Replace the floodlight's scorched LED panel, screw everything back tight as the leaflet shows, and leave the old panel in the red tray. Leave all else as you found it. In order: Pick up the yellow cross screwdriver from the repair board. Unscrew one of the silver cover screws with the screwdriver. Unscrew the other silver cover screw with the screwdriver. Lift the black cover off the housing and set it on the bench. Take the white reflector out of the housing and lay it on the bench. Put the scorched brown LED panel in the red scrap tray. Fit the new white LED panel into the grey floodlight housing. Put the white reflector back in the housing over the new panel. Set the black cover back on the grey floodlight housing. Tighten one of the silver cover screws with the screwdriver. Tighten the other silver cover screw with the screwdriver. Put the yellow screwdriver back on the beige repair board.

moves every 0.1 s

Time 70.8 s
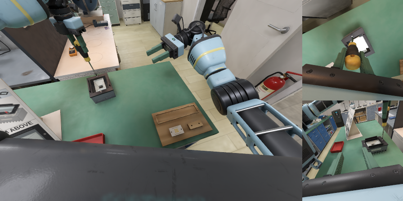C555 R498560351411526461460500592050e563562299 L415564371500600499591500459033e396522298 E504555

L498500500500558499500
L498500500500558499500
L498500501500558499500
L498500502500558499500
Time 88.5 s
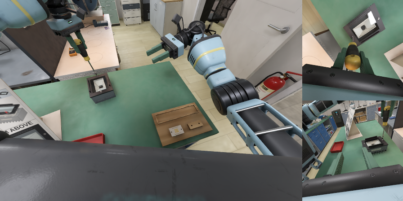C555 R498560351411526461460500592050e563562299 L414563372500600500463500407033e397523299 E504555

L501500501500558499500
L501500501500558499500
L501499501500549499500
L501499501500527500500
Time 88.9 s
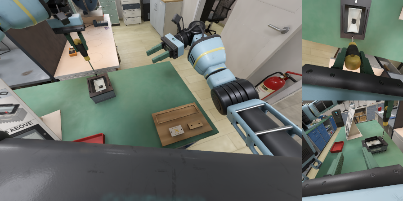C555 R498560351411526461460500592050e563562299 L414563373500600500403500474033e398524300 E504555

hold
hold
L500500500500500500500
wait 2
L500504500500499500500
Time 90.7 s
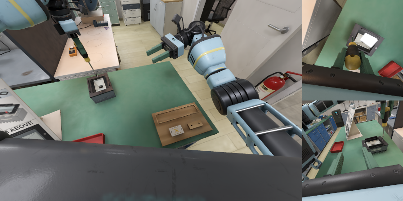C555 R498560351411526461460500592050e563563299 L414564371500600500571500429033e396523298 E504555

L502503500499443500500
L502503500499443501500e502496500
L502503500500443501500
L502503500500442501500
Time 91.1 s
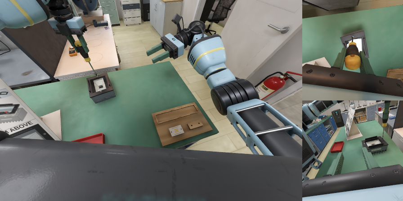C555 R498560351411526461460500592050e563563299 L415564371499600500600501507033e396522298 E504555

L501503501500441500500
L501503502499441500500
L501503502499441500500
L501503502500440501500
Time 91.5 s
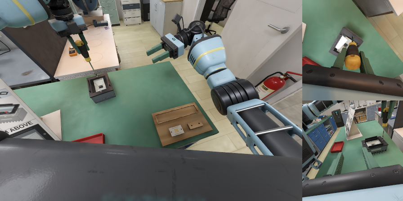C555 R498559351411526461460500592050e563563299 L415564372500600500558500582033e397522299 E504555

L500503502500440501500
L500503502500440500500
L499503502500440500500e501497500
L500502501499452500500
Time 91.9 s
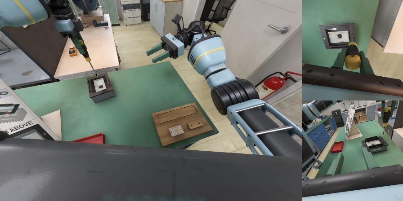C555 R498559351411526461460500592050e563563299 L415564373500600500474500597033e398521299 E504555

L500498501499480500500
L501496500500510500500
L501495499500536499500
L501497498500552499500
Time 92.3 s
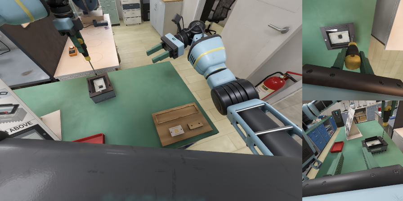C555 R498559351411526461460500592050e563562299 L415563372500600500500500600033e398520299 E504555

L500500498500557499500
L500501498500558500500
L500500498500558499500
L499500498500558499500
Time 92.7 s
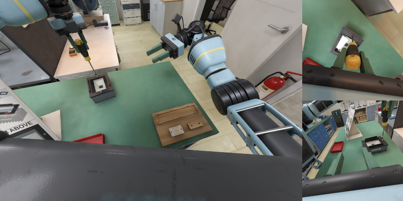C555 R498559351411526461460500592050e563562299 L415563372500600499569501572033e397521298 E504555

L499500499500558499500
L499500499500558499500
L499500499500558499500e498499498
L498500499501558499500
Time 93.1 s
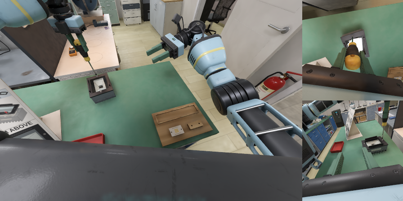C555 R498559351411526461460500592050e563562299 L415563371500600499598500482033e396522298 E504555

L498499500501558499500
L498500501500558499500
L499500501500558499500
L499500501500558499500
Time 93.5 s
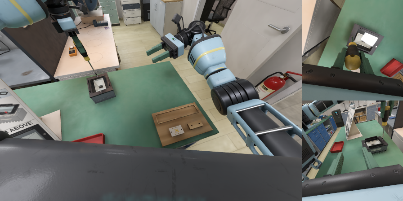C555 R498559351411526461460500592050e563562299 L414563371500600500549500413033e396523298 E504555

L498500501500558500500
L499500501500558500500
L500500502500558499500
L500500502500558499500e503498502
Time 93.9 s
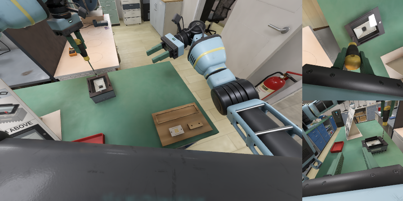C555 R498559351411526461460500592050e563562299 L414563372500600500465500406033e397523299 E504555

L500500502500558499500
L501499502500558499500
L501500501500558500500
L501500501500549500500
